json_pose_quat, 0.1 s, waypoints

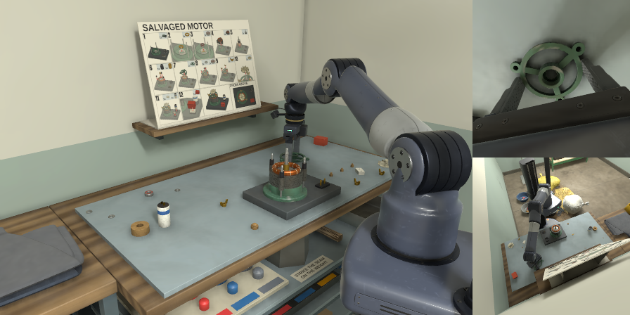R 514 -497 25, 0 0 -100, 11 -99 0, 93. Base. Camera 39 766 514, 46 -82 -35, -87 -49 0
{"arm": {"position": [0.514, -0.497, 0.025], "rotation": [0.000, -0.998, -0.056, -0.002], "gripper": 0.093}, "base": [0.000, 0.000, 0.000]}

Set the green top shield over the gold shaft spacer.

{"arm": {"position": [0.494, -0.440, 0.075], "rotation": [0.000, -0.994, -0.107, -0.002], "gripper": 0.083}, "base": [0.000, -0.001, 0.000]}
